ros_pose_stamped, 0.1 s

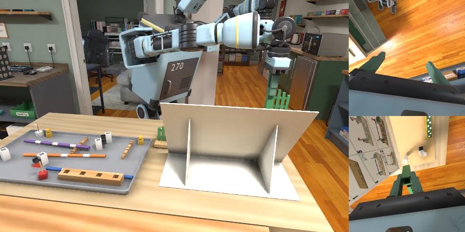R 657 -166 1113, 0 0 -100, -58 81 0, 22. L 347 431 1230, 0 0 -100, 0 100 0, 110. Base. Camera 918 -953 1339, -62 68 -40, 73 68 1
right_pose: {position: {x: 0.6567, y: -0.1662, z: 1.1134}, orientation: {x: -0.305, y: 0.952, z: 0.000, w: 0.000}}
right_gripper: {position: 0.0223}
left_pose: {position: {x: 0.3468, y: 0.4310, z: 1.2297}, orientation: {x: 0.000, y: -1.000, z: 0.000, w: 0.000}}
left_gripper: {position: 0.1100}
base: {forward: 0.0000, left: 0.0000, turn_left: 0.000}

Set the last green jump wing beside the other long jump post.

right_pose: {position: {x: 0.6575, y: -0.1667, z: 1.1014}, orientation: {x: -0.306, y: 0.952, z: -0.001, w: 0.002}}
right_gripper: {position: 0.0003}
left_pose: {position: {x: 0.3466, y: 0.4300, z: 1.2301}, orientation: {x: 0.000, y: -1.000, z: 0.000, w: 0.000}}
